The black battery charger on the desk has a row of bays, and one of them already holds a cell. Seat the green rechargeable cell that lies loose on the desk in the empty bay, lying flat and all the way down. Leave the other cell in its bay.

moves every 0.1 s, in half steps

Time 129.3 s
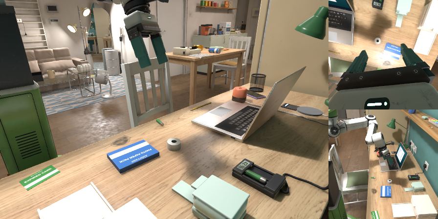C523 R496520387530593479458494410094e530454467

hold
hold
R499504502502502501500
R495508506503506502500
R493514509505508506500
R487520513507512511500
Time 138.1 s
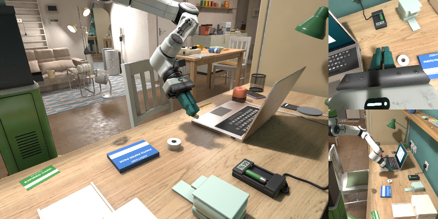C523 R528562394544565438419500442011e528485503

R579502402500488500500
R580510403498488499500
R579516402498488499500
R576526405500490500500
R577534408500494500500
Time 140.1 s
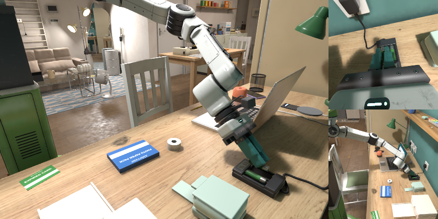C523 R564578352551564442425500434011e517491451

R510504497
R510504497
R507506498
R505506496
R504508498
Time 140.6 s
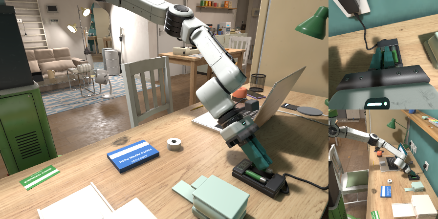C523 R566580351551564442425500434011e516492448

R503510500
R500510500
R500510500
R500510500
R500508500
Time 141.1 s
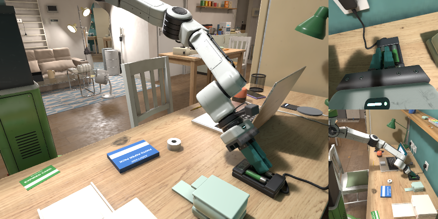C523 R566582351551564442425500434011e514494447

R500506500
R500500500
hold
hold
hold
hold
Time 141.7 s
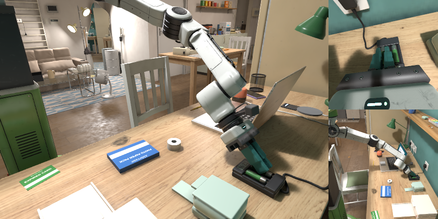C523 R566582351551564442425500434011e514494447

hold
R500500500500500500510
hold
hold
hold
hold
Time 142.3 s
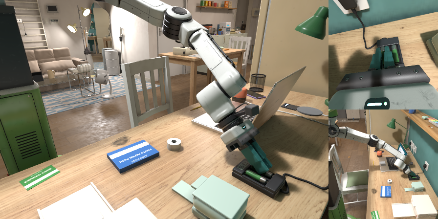C523 R566582351551564442425500434011e514494447

hold
R499492502
R496478505
R493460509500498500540
R484442518500498500540
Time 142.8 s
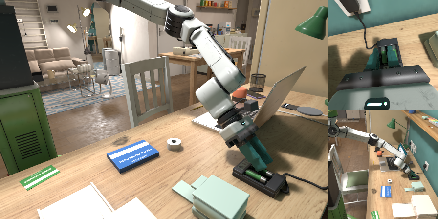C523 R565578352551564443425500434030e517491450

R475432526500500500540
R469434537500500500540
R467446536500500500540
R472460529501500498537
R480476520
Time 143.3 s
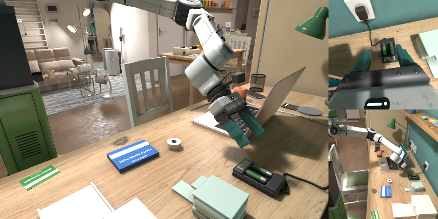C523 R559565359551564443425500433071e526483465

R491488511
hold
hold
hold
hold
hold
